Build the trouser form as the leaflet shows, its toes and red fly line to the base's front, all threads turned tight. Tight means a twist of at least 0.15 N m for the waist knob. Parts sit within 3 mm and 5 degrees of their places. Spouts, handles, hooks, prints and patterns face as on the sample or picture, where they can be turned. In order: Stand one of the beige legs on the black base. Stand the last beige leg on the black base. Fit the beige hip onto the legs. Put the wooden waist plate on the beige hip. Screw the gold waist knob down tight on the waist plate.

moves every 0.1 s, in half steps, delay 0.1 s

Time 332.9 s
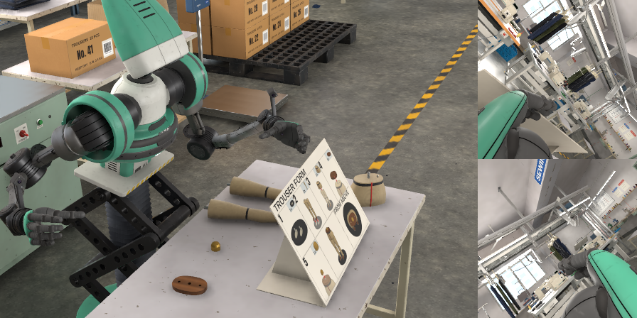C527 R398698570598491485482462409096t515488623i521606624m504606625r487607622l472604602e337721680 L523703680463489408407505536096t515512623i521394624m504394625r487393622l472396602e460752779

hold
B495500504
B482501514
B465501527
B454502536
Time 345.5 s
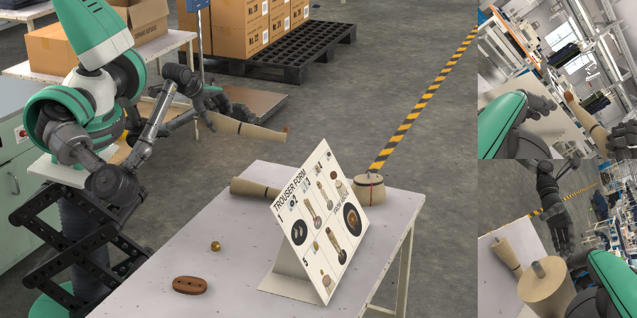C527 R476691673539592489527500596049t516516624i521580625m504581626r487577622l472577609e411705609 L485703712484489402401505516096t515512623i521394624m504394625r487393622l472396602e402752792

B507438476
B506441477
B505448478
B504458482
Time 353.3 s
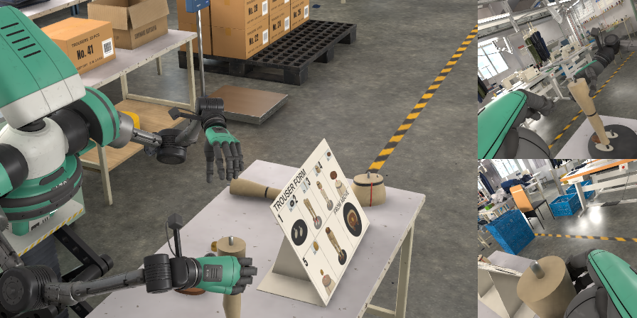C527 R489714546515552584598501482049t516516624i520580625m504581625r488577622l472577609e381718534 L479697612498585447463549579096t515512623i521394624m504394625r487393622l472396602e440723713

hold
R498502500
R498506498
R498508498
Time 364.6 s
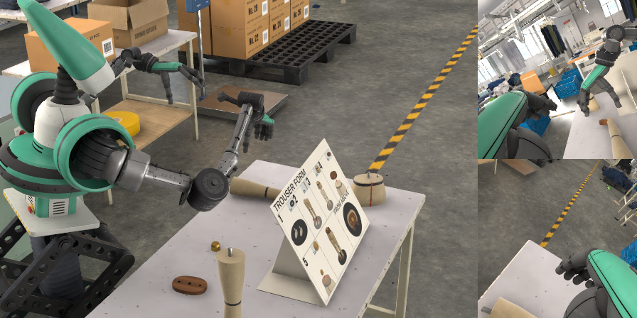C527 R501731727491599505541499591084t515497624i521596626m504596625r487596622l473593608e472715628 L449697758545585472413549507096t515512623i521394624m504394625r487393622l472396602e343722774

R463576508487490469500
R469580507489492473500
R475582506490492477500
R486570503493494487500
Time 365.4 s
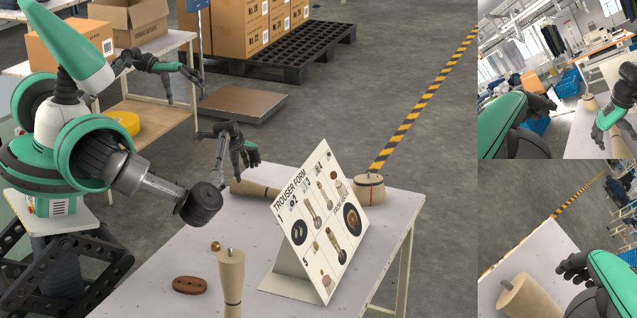C527 R495755728514599495534500594084t515497624i521596626m504596625r487596622l473593608e467723625 L449697758545585472413549507096t515512623i521394624m504394625r487393622l472396602e343723774

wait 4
R502498498
hold
hold
hold
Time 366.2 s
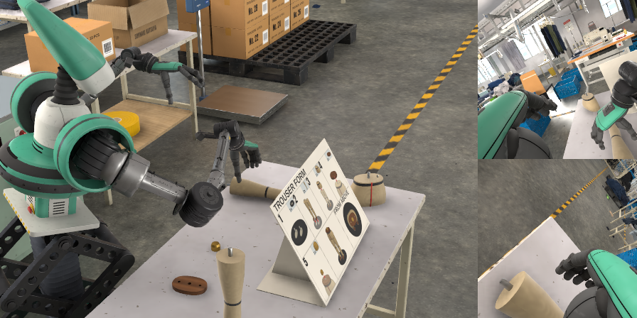C527 R496755728513599495534500594084t515497624i521596626m504596625r487596622l473593608e467723625 L449697758545585472413549507096t515512623i521394624m504394625r487393622l472396602e343723774

R502518498t500505500i500496500m500495500r500496500l499500500
R504540498
R506558497r500496500
R506562499t500502500i500500499m500499500
R504554498t500507500i500497500m500498500l500502499
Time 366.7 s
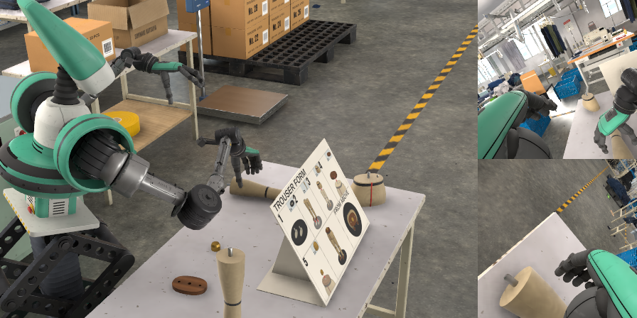C527 R497763727513599495534500594074t515502624i521592626m504592625r487592622l472591609e465726625 L449697758545585472413549507096t515512623i521394624m504394625r487393622l472396602e343723774

R502538498t500499500i500499500m500499500
R502520498t500498500m501500500
Rm500501500
Rt500499500
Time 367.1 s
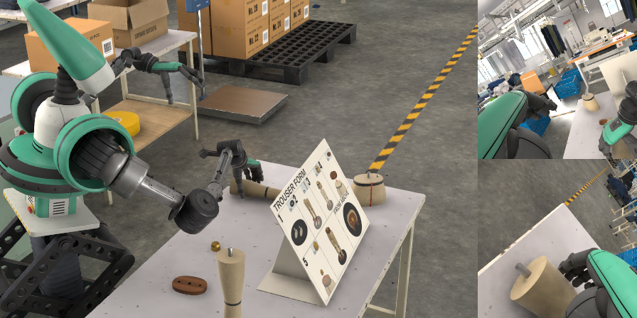C527 R497770727513599495533500594073t515503625i521591626m504591625r487592622l473590609e464728624 L449697758545585472413549507096t515512623i521394624m504394625r487393622l472396602e343723774

hold
Rt500502500i500498500m500497500r500498500l499499500
Rt500504500i500496500m500495500r500495500l499496500
Rt500504500i500496500m500495500l499497500
Rt500504500i500496500m500495500r500495500l499500499
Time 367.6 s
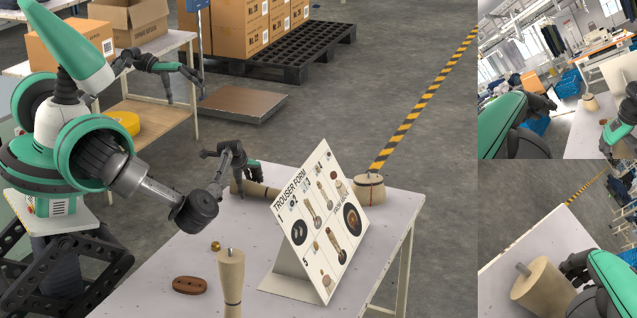C527 R497770727514599495533500594067t515505625i521588626m504587625r488588622l473583611e464728624 L449697758545585472413549507096t515512623i521394624m504394625r487393622l472396602e343723774

Rt500504500i500496500m500495500r500495500l499503498
Rt500504500i500496500m500495500r500495500
Rt500504500i500496500m500495500r500495500l499508498
Rt500504500i500495500m500495500r500495500
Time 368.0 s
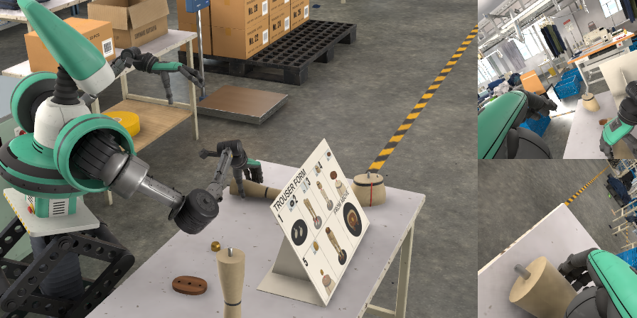C527 R497770727514599495533500594057t515510625i521583626m504582625r488582622l473584611e464728624 L449697758545585472413549507096t515512623i521394624m504394625r487393622l472396602e343723774

Rt500504500i500495500m500495500r500495500
Rt500504500i500495500m500499500r500495500
Ri500498500m500499500r500496500
Rt501514498i500494499m500497499
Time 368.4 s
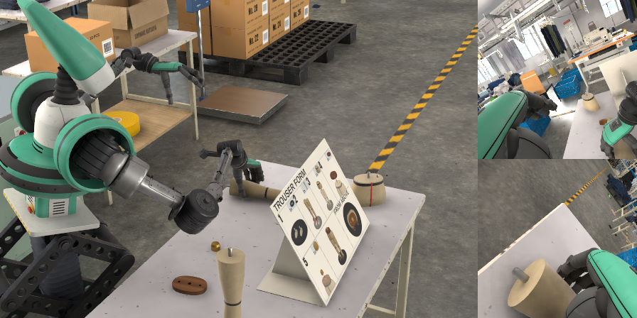C527 R497770727514599495533500594053t515511625i521580626m504579625r488577622l472590609e464728624 L449697758545585472413549507096t515512623i521394624m504394625r487393622l472396602e343723774

Rt502524496i500490498m500494498r500497499l500499500
Rt502527495i500488498m500493498r500496499
Rt501527495i500485498m500491498
Rl500498500
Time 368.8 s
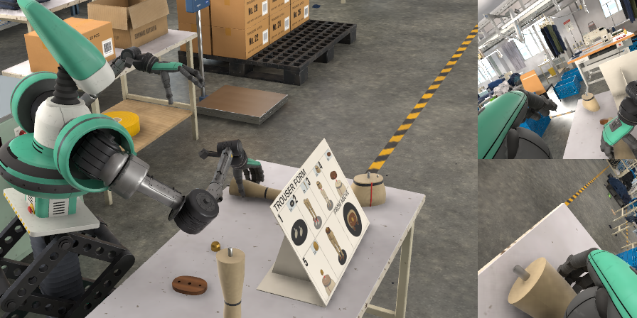C527 R497770727514599495533500594050t516514624i521580625m504579625r487577621l472589609e464728624 L449697758545585472413549507096t515512623i521394624m504394625r487393622l472396602e343723774

hold
hold
R500476500l500498500
R500450500
R500418500e520470502
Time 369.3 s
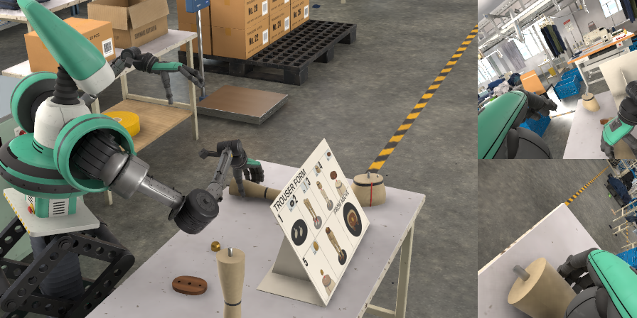C527 R497768727514599495533500594050t516513624i521579625m504578625r487576621l472586609e465727624 L449697758545585472413549507096t515512623i521394624m504394625r487393622l472396602e343723774

R498400500t500527495l500498500e524464504
R500384500500500498500e525460511
R498384500e522460516
R498382500
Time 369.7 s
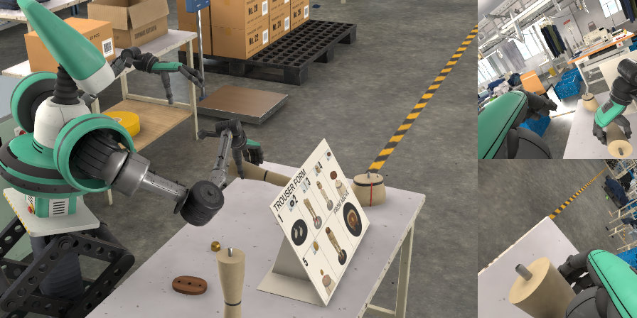C527 R497747727514599495534500594050t516513624i521579625m504578625r487576621l472583609e470719626 L449697758545585472413549507096t515512623i521394624m504394625r487393622l472396602e343723774

R498382500t499527495l500499500
R498384500
R500384500
R500384500
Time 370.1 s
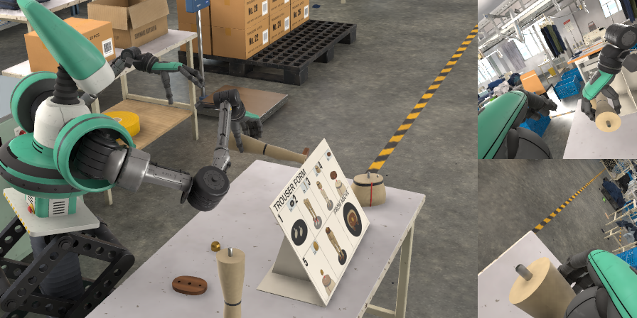C527 R497724727514599495534500594050t516513624i521579625m504578625r487576622l472582609e473710631 L449697758545585472413549507096t515512623i521394624m504394625r487393622l472396602e343722774

R500384500l500499500
R500388500
R498396500
R498416498
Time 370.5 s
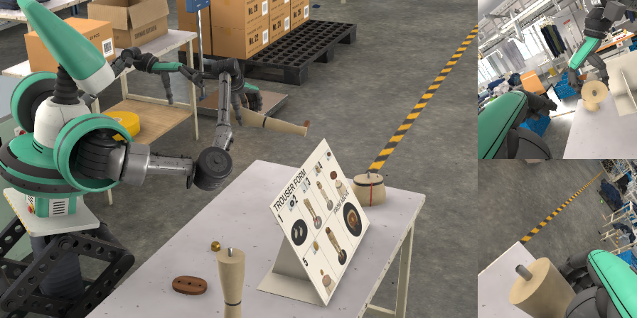C527 R497701727514599495534500594050t515513624i521579625m504578625r487576622l472582609e476698638 L449697758545585472413549507096t515512623i521394624m504394625r487393622l472396602e343722774

R498440498l500499500
R500468500
hold
hold
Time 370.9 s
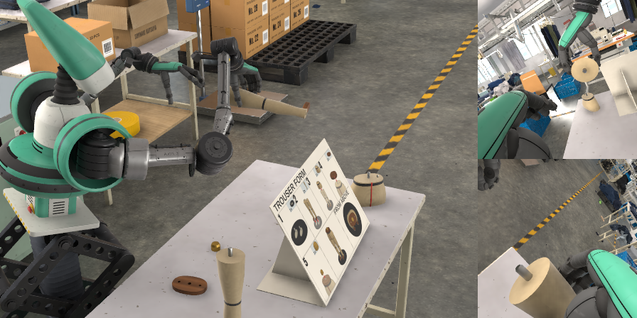C527 R497690727514599495534500594050t515513624i521579625m504578625r487576622l472581609e476693640 L449697758545585472413549507096t515512623i521394624m504394625r487393622l472396602e343722774

Rl500498500
B500500499
B497499491
B491496475
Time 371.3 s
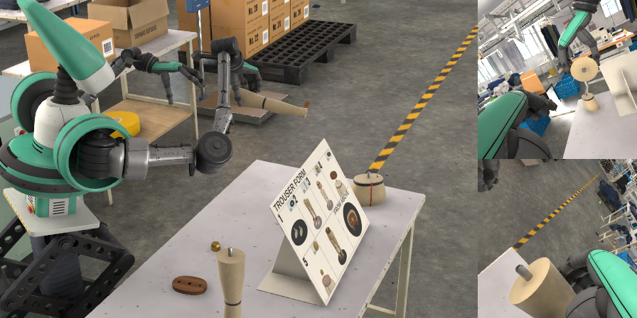C527 R498690726514599495534500594050t515513624i521579625m504578625r487577622l472579609e475693639 L450697758545585471413549508096t515512623i521394624m504394625r487393622l472396602e343722774

Rt499527494r501496499l500498500 B484493457
B479491443
B476490434
B475490430
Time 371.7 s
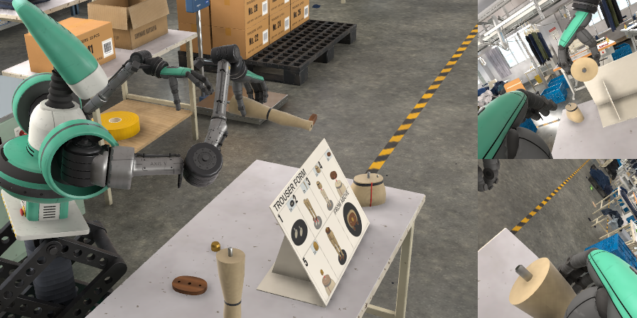C527 R501690698513599493548500588050t515514624i521579625m504578625r488577621l472577609e467693616 L459697736540585465415549521096t515512623i521394624m504394625r487393622l472396602e356722769

Ri499486498l500498500 B476491432
B478492439
B483493452
B489495469
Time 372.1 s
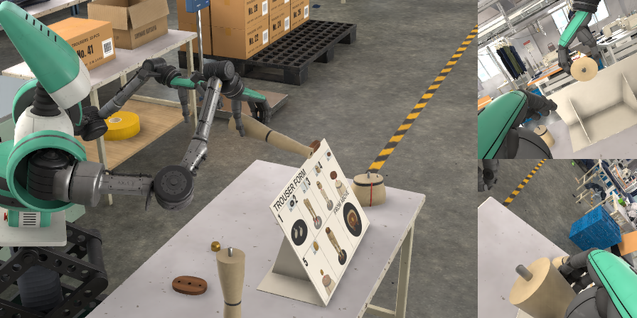C527 R500690665512599491563500578050t515514624i520579625m504578625r488577621l472576609e452693591 L465697711533585459420549535096t515512623i521394624m504394625r487393622l472396602e370722760

Rl500498500 B495498485
B497497487
B494493475
B488488457
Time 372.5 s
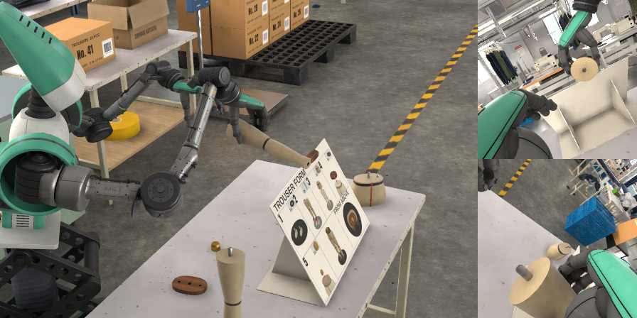C527 R500691657511599490567500575050t515514624i520579625m504578625r488577621l472574609e447693583 L468698704531585456422549539096t515512623i521394624m504394625r487393622l472396602e374722757

B483485442
B480483433
B479482430
B480483433
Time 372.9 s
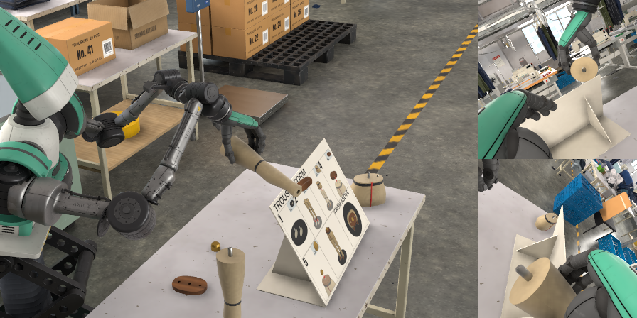C527 R493690620509599489579500561050t515514624i520579625m504578625r488577621l472574609e429693559 L470697672523585452430549553096t515512623i521394624m504394625r487393622l472396602e388722743

B483485441
B488489454
B493493470
hold
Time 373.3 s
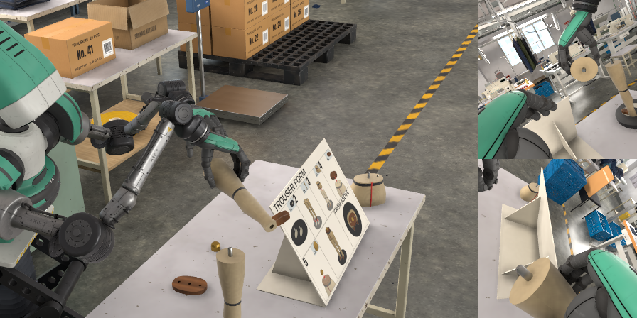C527 R484690594508599488587499550050t515514624i520579625m504578625r488577621l472574609e412693543 L468697649516585450438549562096t515512623i521394624m504394625r487393622l472396602e397722731

hold
hold
R500498500498500500500
hold
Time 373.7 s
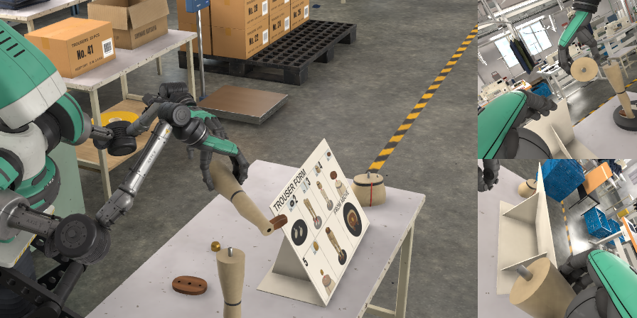C527 R485690595507599487587500550050t515514624i520579625m504578625r488577621l472574609e412693542 L469697650516585449438549562096t515512623i521394624m504394625r487393622l472396602e397722731

hold
hold
hold
R499488488506504503500 L497498486498504500500
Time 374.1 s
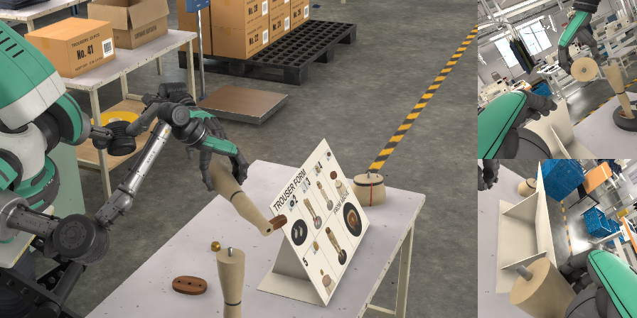C527 R484690594507599487587500550050t515514624i520579625m504578625r488577621l472574609e412693542 L468697649516585449439549562096t515512623i521394624m504394625r487393622l472396602e397722730

R497476472514506505500 L493496469496508502500
R497462451521510508500 L489494449492512501500
R496456441527514511500 L487494434490516503500
R495450433531518513500 L485494430488518503500
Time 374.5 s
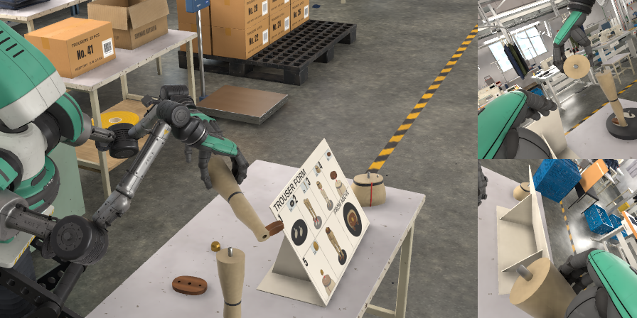C527 R484684587501600501590498543050t515514624i520579625m504578625r488577621l472574609e410692539 L467696640511582444443551564096t515512623i521394624m504394625r487393622l472396602e401724726

R495450433533516513500 L487494434488516503500
R495450433533516513500 L489496449490512501500
R495452433533516513500 L491494465494508501500
R493456433533518511500 L494496483
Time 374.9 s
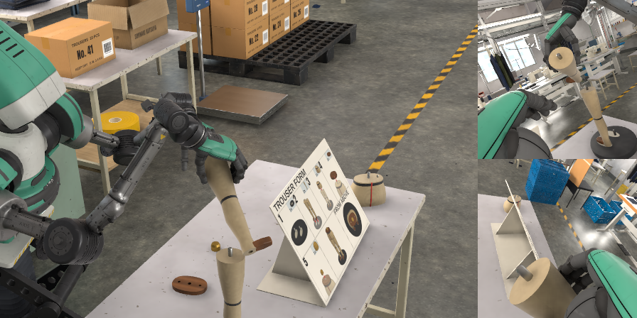C527 R483674574493597525595498532050t515514624i520579625m504578625r488577621l472574609e409689535 L464695629504578438448555566096t515512623i521394624m504394625r487393622l472396602e406726719

R493464433533518511500
R493476433533516509500
R493484433533516507500 L500500500
R493492431533516507500 L500500500
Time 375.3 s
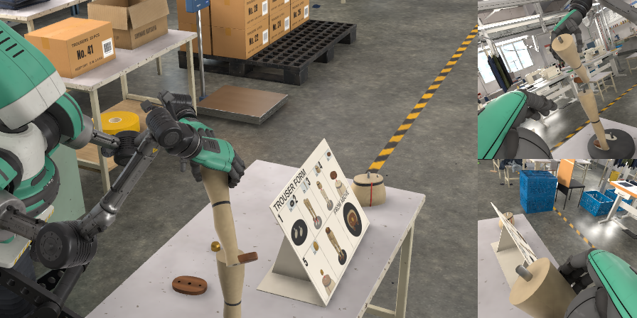C527 R481669561491587548598499520050t515514624i520579625m504578625r488577621l472574609e406690530 L464695628503578438448555566096t515512623i521394624m504394625r487393622l472396602e406726719

R493496433534516505500
R492498435534516505500
R492500435534518505500
R490506435534516503500
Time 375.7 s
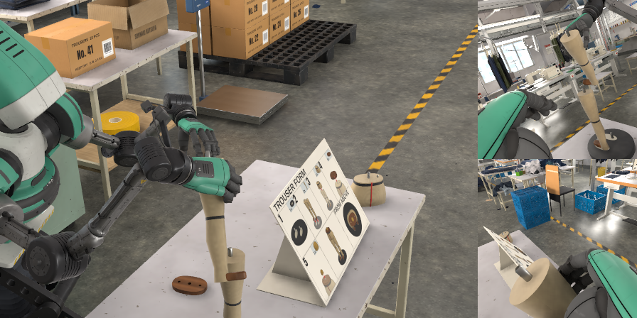C527 R480667548495572569600499508050t514514624i520579625m504578625r488577621l472574609e401694526 L464695628503578438448555566096t515512623i521394624m504394625r487393622l472396602e406726719

R491518433536516502500
R490548435534516501500
R492576437532516499500
R492596441532516497500
